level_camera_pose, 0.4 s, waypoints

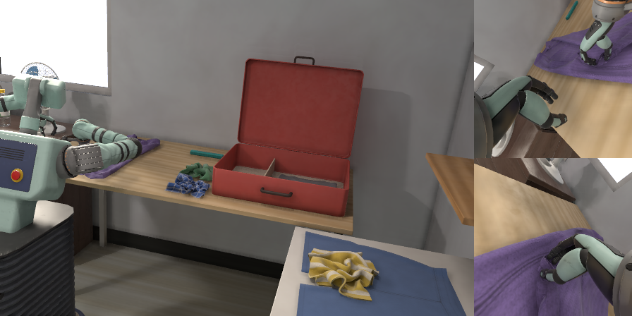R -698 722 2029, 0 100 0, -18 0 98, 21, tips 13 22 104, 18 56 105, 3 56 105. L -873 622 2058, 0 100 0, -63 0 -77, 33, tips 12 -17 104, 18 -62 105, 3 -62 105. Base. Camera 748, 2 31 95, 100 -8 0
R326681757500600500482500598021t500500500i500500500m500500500 L282655764500600500437500423033t500500500i500500500m500500500 B500500500

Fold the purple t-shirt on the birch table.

R326674757500600500482500598026t500498500i500503500m500503500 L284655766500600499439499421033
